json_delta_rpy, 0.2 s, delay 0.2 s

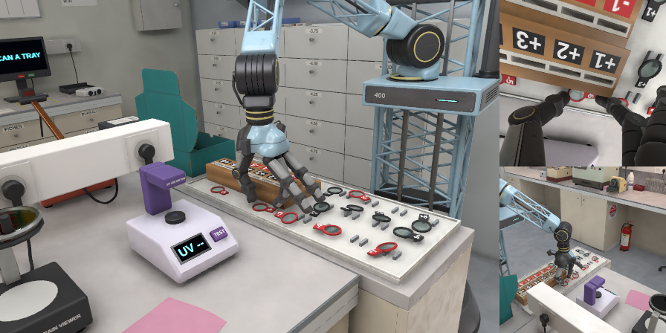R 785 -61 44, 0 1 -100, -9 100 1, 45, tips 0 -35 176, 30 125 157, 0 33 178, -30 125 157. Camera 1427 468 430, -70 -62 -35, -65 76 -5

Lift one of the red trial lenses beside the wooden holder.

{"arm": {"position": {"x": 0.2, "y": -0.3, "z": -4.6}}}
